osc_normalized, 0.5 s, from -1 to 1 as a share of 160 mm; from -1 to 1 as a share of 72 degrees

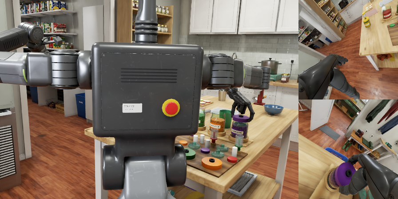R 436 -564 132, 1 0 -100, -79 -61 0, 74, tips 15 1 124, 24 90 125, 6 91 125, -10 43 56, -22 42 51. L 410 363 320, 0 0 -100, -97 25 0, 96, tips 15 12 123, 21 -106 124, 4 -106 125, -13 -107 122, -28 -104 102. Base. Camera -704 87 480, 97 -14 -21, -14 -99 3

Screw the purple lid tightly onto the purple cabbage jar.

[0.004, -0.001, 0.017, 0.000, 0.002, 0.084, -0.81, 0.009, -0.049, -0.002, 0.000, 0.058, -0.006, -0.001, 0.058, -0.005, 0.001, -0.014, 0.019, 0.004, -0.013, 0.013, 0.003, -0.005, 0.000, 0.000, 0.000, 0.000, -1.00, 0.000, 0.000, 0.000, 0.000, 0.000, 0.000, 0.000, 0.000, 0.000, 0.000, 0.000, 0.000, 0.000, 0.000, 0.000, 0.000, 0.000, 0.000]
